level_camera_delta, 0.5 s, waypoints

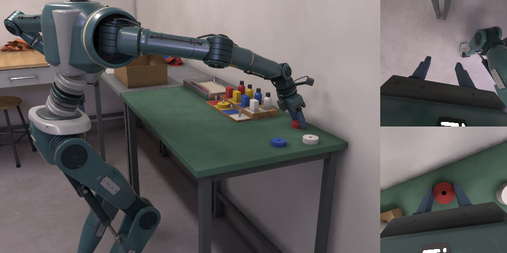R 390 507 1438, 41 90 11, 25 0 -97, 49. L -498 603 1838, 9 100 2, 26 -1 -97, 60. Base. Camera 1305, 0 34 94, 100 1 0

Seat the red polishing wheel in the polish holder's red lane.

R482473504500498500495 B500500500
